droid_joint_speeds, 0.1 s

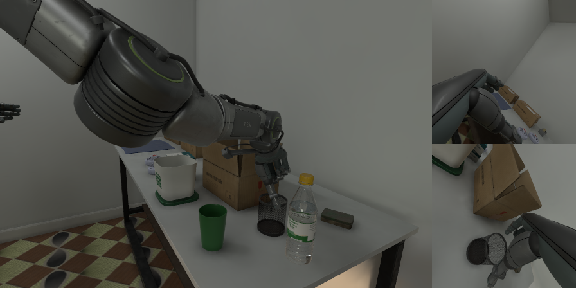R joints 13 46 60 49 -40 -36, 608 -722 116, 5 -33 -94, 98 17 0, 73, tips 18 -6 148, 18 116 149, 8 52 88, -12 47 79, -25 47 71. L joints 3 28 86 127 -22 -28, 662 363 291, 55 -82 -17, -82 -50 -29, 114, tips 18 13 147, 25 -124 148, 5 -124 149, -15 -125 145, -33 -123 122. Torso joints 908. Camera -63 -742 407, 94 27 -22, 28 -96 2

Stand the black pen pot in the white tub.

[0.03, -0.05, -0.13, 0.04, 0.08, -0.11, 0.37, 0.000, 0.000, 0.000, 0.000, 0.000, 0.000, 0.000, 0.000, 0.000, 0.000, 0.000, 0.000, 0.000, 0.000, 0.000, 0.00, 0.00, 0.00, 0.00, 0.00, 0.00, 0.00, 0.000, 0.000, 0.000, 0.000, 0.000, 0.000, 0.000, 0.000, 0.000, 0.000, 0.000, 0.000, 0.000, 0.000, 0.000, 0.000]
